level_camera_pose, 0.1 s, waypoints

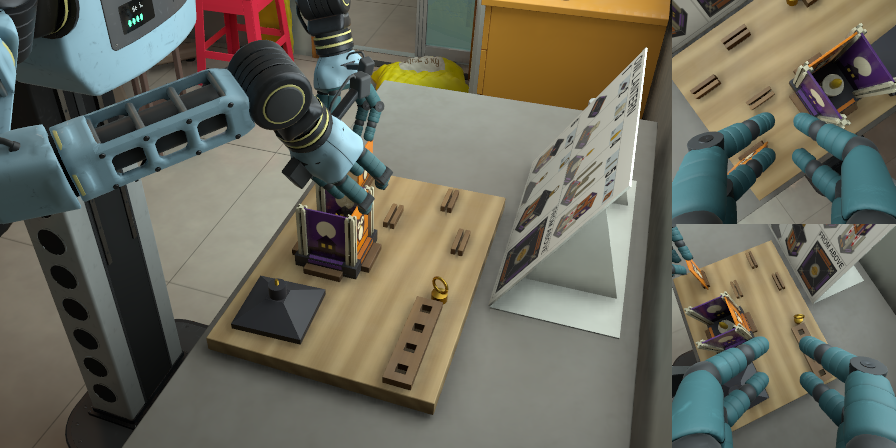R 13 514 722, 40 83 38, 69 0 -72, 25, tips 19 -20 131, 19 21 131, -19 23 131, -19 -23 131. L 11 611 1001, 19 94 -30, -84 -1 -54, 15, tips 19 16 131, 19 -16 131, -19 -16 131, -19 16 131. Base. Camera 798, -2 62 78, 100 3 0
R503629430540583538569500428025t500500500i500500500m500500500r500500500 L503653500519594470416499446015t500500500i500500500m500500500r500500500 B500500500

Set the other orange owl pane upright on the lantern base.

R503629430540584538569500427024 L508659518490592462402497519016t500501500m500500499r500500499
